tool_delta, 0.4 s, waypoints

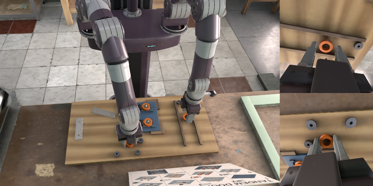R -19 864 414, 0 100 1, -97 0 -23, 37. L 241 851 545, 0 100 0, -9 0 100, 52. Base. Camera 899, 2 79 62, 100 -3 0

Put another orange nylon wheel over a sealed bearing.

R494497453503500481490 L499501499500500500499 B500500500
